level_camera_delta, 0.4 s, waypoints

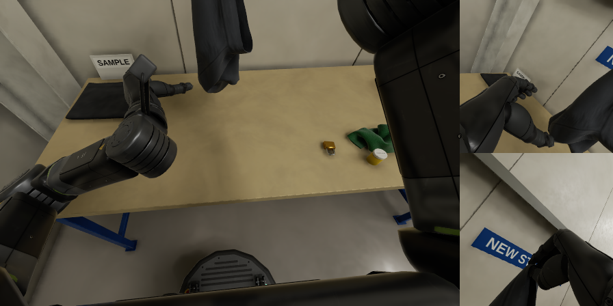R -29 -100 597, 8 52 85, 10 -85 51, 0, tips 15 34 123, 20 46 124, 3 43 123, -13 47 121, -28 49 109. L -140 240 383, 37 29 88, 89 15 -42, 89, tips 15 5 124, 21 -99 125, 4 -99 125, -13 -100 122, -27 -96 106. Base. Head -5 52. Camera 585, 0 81 59, 100 0 0

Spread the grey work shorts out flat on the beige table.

R507503500498510504500t503528488i498483491m502495496r500501500l500501500 L527504501503497497499t500500500i500500500m500500500r500500500l499497498 B500500500 E500500
